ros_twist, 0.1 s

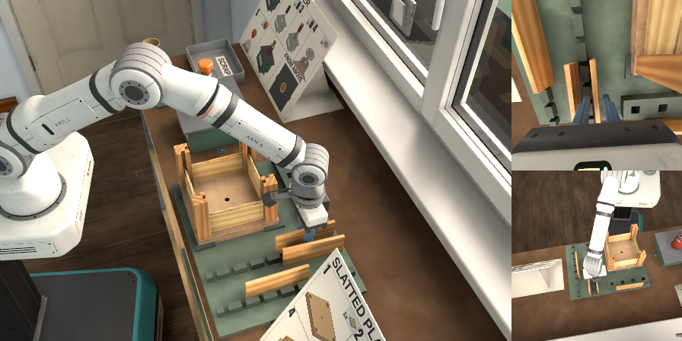R 699 -138 61, 0 0 -100, -26 96 0, 24. Camera 553 -933 1138, 3 68 -73, 100 -6 -2

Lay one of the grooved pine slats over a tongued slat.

twist: {linear: {x: 0.000, y: 0.000, z: 0.000}, angular: {x: 0.00, y: 0.00, z: 0.00}}
gripper: {position: 0.000}
